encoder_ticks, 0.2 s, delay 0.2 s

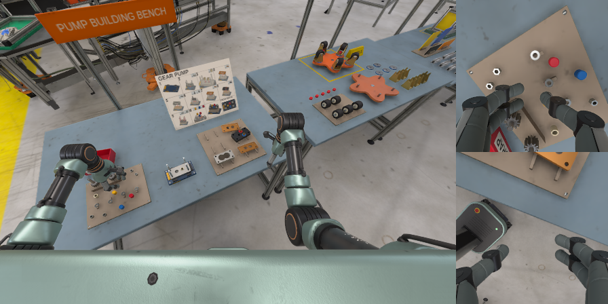R joints 20 -4 88 -4 -108 39, 522 -208 122, 0 0 -100, 78 -63 0, 63, tips 0 -40 145, 12 39 147, -12 40 146. L joints 3 41 85 42 -88 -10, 434 487 75, 3 -1 -100, -99 12 -3, 21, tips 0 20 145, 12 -19 147, -12 -19 146. Torso joints 886. Base. Head 0 56. Camera 124 2 777, 55 0 -83, 0 -100 0
2281,1998,3045,1999,822,2493,63,0,-40,145,12,39,147,-12,40,146,2082,2517,3014,2521,1052,1932,21,0,20,145,12,-19,147,-12,-19,146,886,0,0,2048,2047,2687

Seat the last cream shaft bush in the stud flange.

2281,1998,3044,1999,823,2493,63,0,-41,145,12,40,147,-12,40,147,2061,2618,2835,2650,1178,1565,21,0,20,145,12,-19,147,-12,-19,146,886,0,0,2048,2049,2687
